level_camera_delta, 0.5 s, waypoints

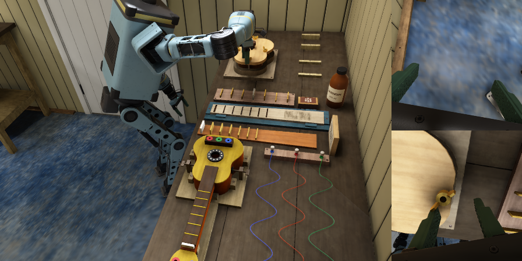R 165 827 1435, 0 100 0, 12 0 -99, 51. L -237 1464 1880, 49 85 -19, -38 1 -93, 110. Base. Camera 1825, -7 66 74, 99 10 0

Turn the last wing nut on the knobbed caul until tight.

R547501495500499500501 L500500499500500500500 B500500500
